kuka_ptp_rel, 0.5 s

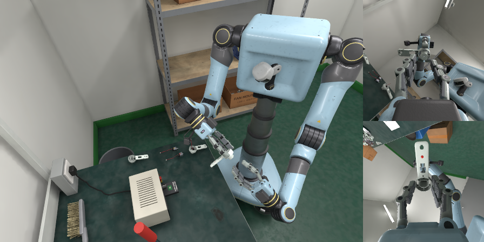R joints 26 1 110 59 -105 -81, 484 -56 287, 17 82 -54, -87 -14 -48, 39. L joints 35 -5 40 116 -105 -45, 498 -2 248, -16 -83 54, -47 55 69, 35. Torso joints 460. Camera 967 66 942, -60 -38 -70, -47 88 -8

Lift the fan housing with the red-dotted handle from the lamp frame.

R: PTP_REL {A1 0.01, A2 0.02, A3 -0.05, A4 0.02, A5 0.02, A6 -0.01}
R: GRIP(29.5)
L: PTP_REL {A1 -3.33, A2 -2.59, A3 8.67, A4 -1.48, A5 4.35, A6 4.24}
